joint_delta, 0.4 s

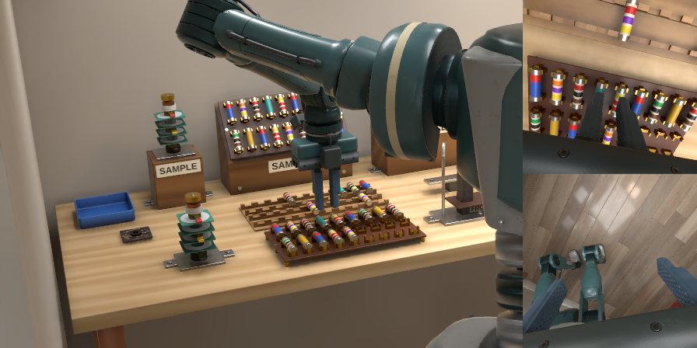R joints -6 118 27 128 124 -87 46, 306 -295 289, 0 0 -100, 0 -100 0, 110. L joints 13 107 -41 115 95 -58 -119, 297 476 62, 0 -1 -100, 71 -71 0, 17. Torso joints 373. Base. Camera -1017 -179 648, 81 48 -34, 49 -87 -7

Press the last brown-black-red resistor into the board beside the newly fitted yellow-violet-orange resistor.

L510336630238463328325500
